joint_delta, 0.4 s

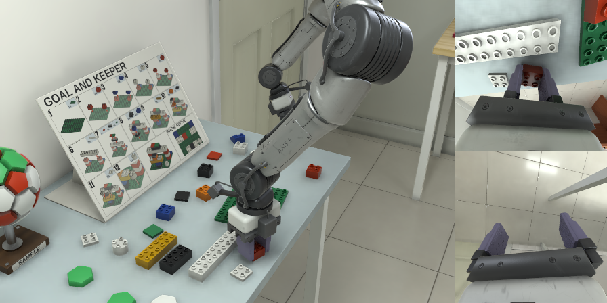R joints -48 1 3 86 25 -66 1, -101 -195 684, -37 36 -85, 37 90 22, 94. L joints -2 69 -63 96 41 -36 -17, 186 464 770, 0 0 -100, -88 -48 0, 31. Torso joints 523. Base. Camera 393 1302 1492, -16 -85 -50, -98 19 -1

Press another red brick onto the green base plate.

L497535498572474474496470 B500500500
